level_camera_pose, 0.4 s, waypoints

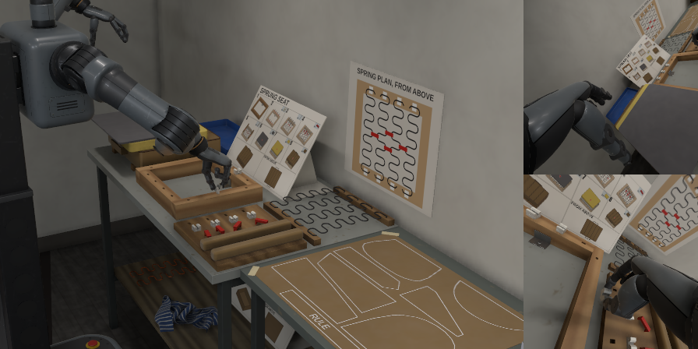R -125 886 2082, 0 100 -1, 97 0 24, 5, tips 14 32 123, 25 62 124, 6 45 64, -14 42 57. L -539 567 2628, 17 98 3, -98 18 -7, 96, tips 17 13 122, 29 -106 123, 6 -107 125, -18 -107 121. Base. Camera 960, 0 38 93, 100 -1 0
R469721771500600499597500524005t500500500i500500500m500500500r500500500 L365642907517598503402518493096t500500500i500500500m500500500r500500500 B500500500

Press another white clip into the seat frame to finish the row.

R482722791500600500597500523000t508525491i498476489r500499501 L365642907517599503402517492096 B500500501
